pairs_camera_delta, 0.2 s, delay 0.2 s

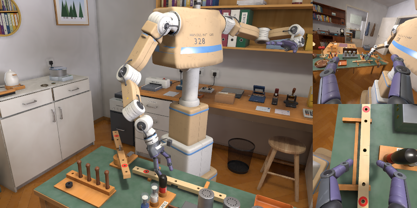R 46 296 998, 42 90 8, -46 29 -84, 58, tips 0 -37 146, 0 37 147. L 676 -308 1254, -73 28 -62, -67 -45 59, 126, tips 0 75 146, 0 -74 147. Base. Camera 666, 1 -95 -33

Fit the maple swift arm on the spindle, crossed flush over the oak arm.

R: position x=+8 y=+31 z=+7 rotation rx=+0.0 ry=+0.0 rz=+0.1 grip=-15 thumb thumb_x=+0 thumb_y=+8 thumb_z=+0 index index_x=+0 index_y=-8 index_z=+0 | L: position x=+0 y=+0 z=+0 | base forward=+0 left=+0 turn_left=+0.0
